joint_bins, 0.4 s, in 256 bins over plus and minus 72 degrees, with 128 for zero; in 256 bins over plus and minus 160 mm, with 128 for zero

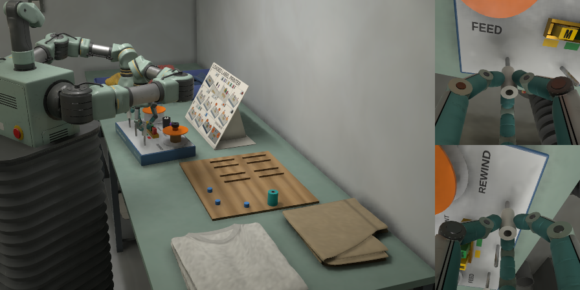R joints 88 19 -88 99 -129 112 88, 482 -43 132, 0 0 -100, -71 71 0, 15, tips 0 -17 146, 15 8 146, -11 6 146. L joints 99 23 -108 72 -105 95 -62, 591 148 133, -4 -1 -100, 17 -99 1, 14, tips 0 15 146, 10 -6 146, -15 -9 146. Torso joints 371. Base. Camera -866 -1405 866, 74 55 -40, 60 -80 0

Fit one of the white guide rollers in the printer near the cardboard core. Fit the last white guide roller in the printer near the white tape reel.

128 128 128 128 128 128 128 0 128 128 128 128 128 128 128 127 129 127 128 128 128 128 127 128 0 128 128 128 128 128 128 128 128 128 128 128 128 128
